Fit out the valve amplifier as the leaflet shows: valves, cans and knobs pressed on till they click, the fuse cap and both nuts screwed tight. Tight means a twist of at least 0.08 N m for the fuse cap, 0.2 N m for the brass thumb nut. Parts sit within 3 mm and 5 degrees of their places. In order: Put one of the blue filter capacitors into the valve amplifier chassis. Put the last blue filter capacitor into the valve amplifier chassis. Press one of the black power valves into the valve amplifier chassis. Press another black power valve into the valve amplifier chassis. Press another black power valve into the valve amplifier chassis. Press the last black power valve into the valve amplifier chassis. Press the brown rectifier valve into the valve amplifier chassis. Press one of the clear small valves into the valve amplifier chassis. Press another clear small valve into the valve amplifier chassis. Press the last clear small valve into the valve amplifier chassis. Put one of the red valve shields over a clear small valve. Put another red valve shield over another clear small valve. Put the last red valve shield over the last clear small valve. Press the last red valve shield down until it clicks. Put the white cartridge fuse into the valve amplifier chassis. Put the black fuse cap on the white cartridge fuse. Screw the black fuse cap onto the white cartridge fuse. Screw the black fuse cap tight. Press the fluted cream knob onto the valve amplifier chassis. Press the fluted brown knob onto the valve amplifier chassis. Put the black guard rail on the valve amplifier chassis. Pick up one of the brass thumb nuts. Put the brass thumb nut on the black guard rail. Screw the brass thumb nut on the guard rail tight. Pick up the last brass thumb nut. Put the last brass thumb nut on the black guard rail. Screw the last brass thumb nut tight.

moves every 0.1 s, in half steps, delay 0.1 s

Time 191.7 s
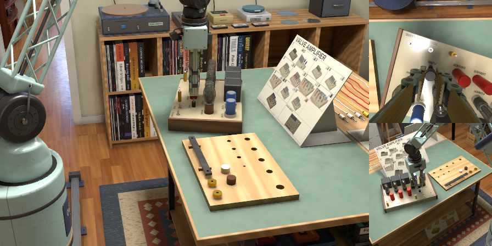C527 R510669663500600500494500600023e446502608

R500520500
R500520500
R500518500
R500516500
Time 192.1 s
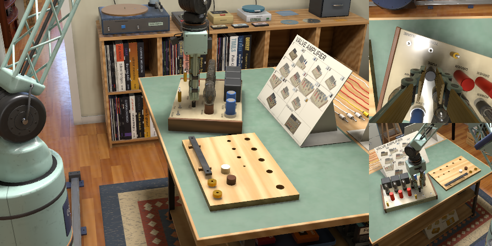C527 R510674663500600500494500600023e449504610

R500516500
R500514500
R500512500
hold
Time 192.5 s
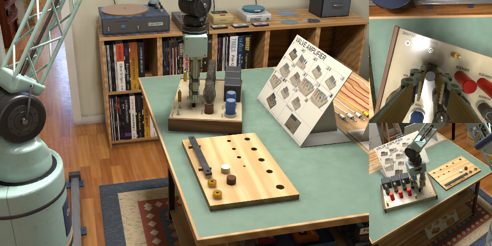C527 R510676663500600500494500600023e450505611

hold
R500502500
R500490500
R499468498
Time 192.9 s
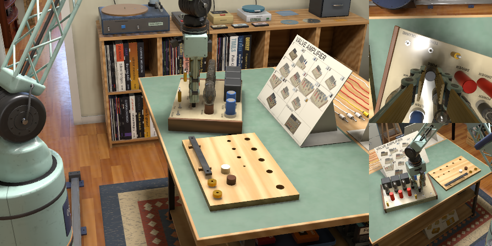C527 R511676663500600500494500600023e450505611

R499450498
R500454500
R501474502
R501496502
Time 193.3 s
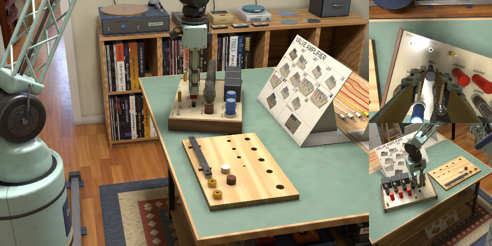C527 R510667663500600500494500600023e445501607

R500510500
R500514500
hold
hold
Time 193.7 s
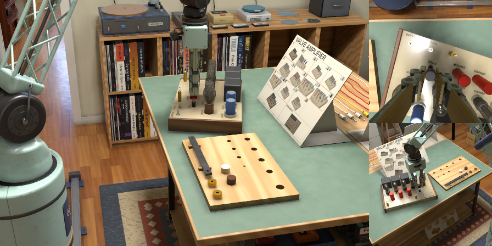C527 R510668663500600500494500600023e446502608

hold
R500508500
R500516500
R501522502
R500522500
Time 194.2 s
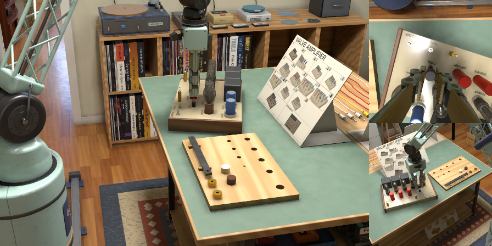C527 R510671663500600500494500600023e448503609

R500520500
R500518500
R500516500
R500514500
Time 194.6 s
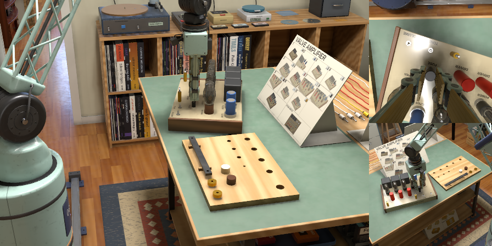C527 R510675663500600500494500600023e450504611

R499508498
hold
hold
R499502498
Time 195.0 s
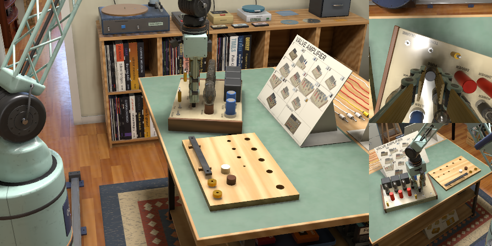C527 R510676663500600500494500600023e450504611

R497502499
hold
R499504498
R499504498
R500504500
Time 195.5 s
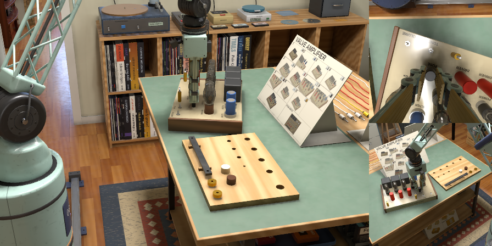C527 R510676663500600500494500600023e450504611

R500504500
R500506500
hold
hold
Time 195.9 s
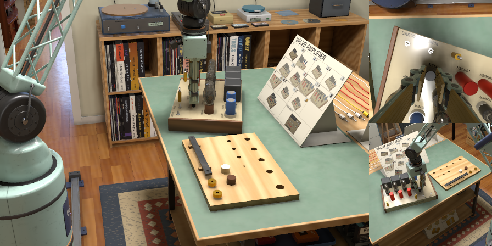C527 R510677663501600500494500600023e450505611

R500504500501534502500
R500504500500568500500
R500504500498582501500
R500502500501582502500
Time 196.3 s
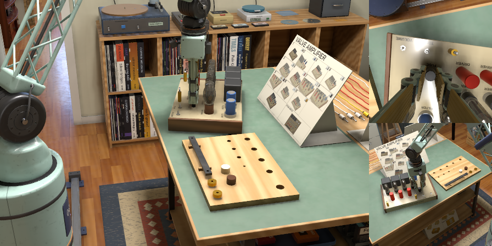C527 R510677663501600500519500598023e450505611

R500502500501584502500
R500502500500584500500
R500502500500582500500
R500502500500582500500
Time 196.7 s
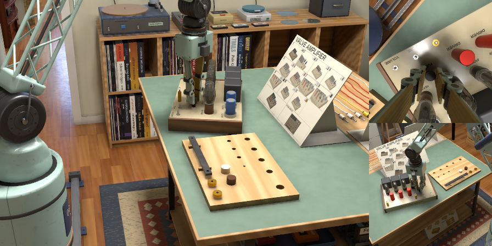C527 R510677663500600500577500563023e450505611

R500502500498582501500
R499502498500582500500
R499502498500584500500
R499502498500582500500
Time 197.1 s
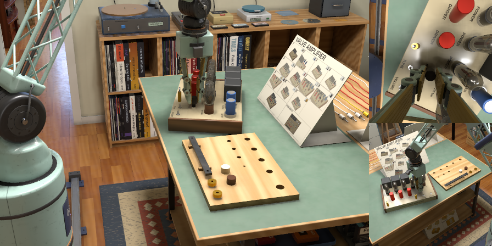C527 R510677663500600500599500515023e450505611

R499502498501582502500
R499502498500582500500
R499502498500582500500
R499502498500582500500
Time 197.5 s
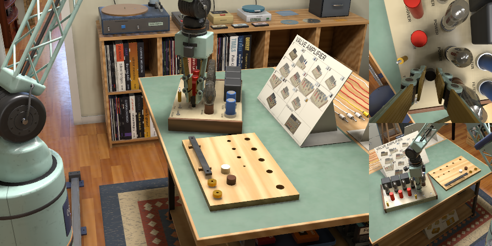C527 R510677663501600500585500448023e450505611

R499502498500582500500
R499502498500582500500
R499502498501582502500
R499502498500582500500
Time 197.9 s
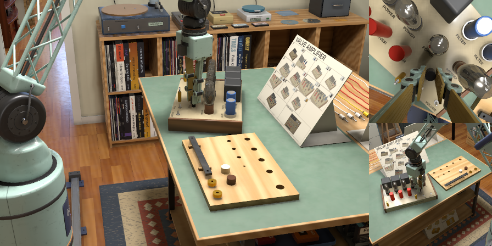C527 R510677663500600500539500408023e450505611

R499502498500582500500
R499502498500582500500
R499502498500582500500
R499502498500582500500
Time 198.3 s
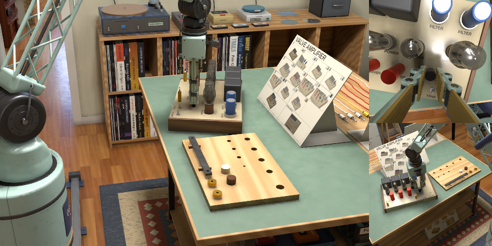C527 R510677663500600500478500402023e450505611

R499502498500582500500
R499500498500582500500
R499500498500582500500
R499500498500582500500
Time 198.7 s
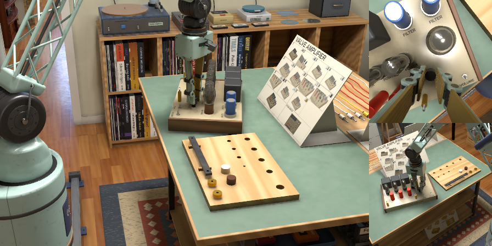C527 R510677663500600500431500427023e450505611

R499500498500582500500
R499500498500582500500
R499500498500580500500
R499500498500582500500
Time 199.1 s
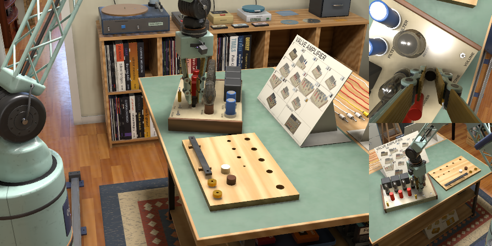C527 R510677663500600500402500481023e450505611

R497500499500582500500
R500500500500582500500
R499500498500574500500
R499500498500546500500
